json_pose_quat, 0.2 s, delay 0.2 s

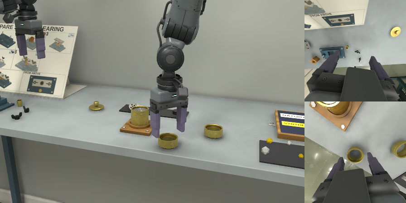R 311 -376 52, 0 0 -100, 88 -47 0, 72. L 324 221 202, 0 0 -100, 0 -100 0, 94. Base. Camera -388 -778 415, 79 52 -33, 55 -84 1
{"right": {"position": [0.311, -0.376, 0.052], "rotation": [0.000, 0.857, 0.516, 0.000], "gripper": 0.072}, "left": {"position": [0.324, 0.221, 0.202], "rotation": [0.000, 1.000, 0.000, 0.000], "gripper": 0.094}, "base": [0.000, 0.000, 0.000]}

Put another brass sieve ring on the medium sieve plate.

{"right": {"position": [0.310, -0.375, 0.030]}}
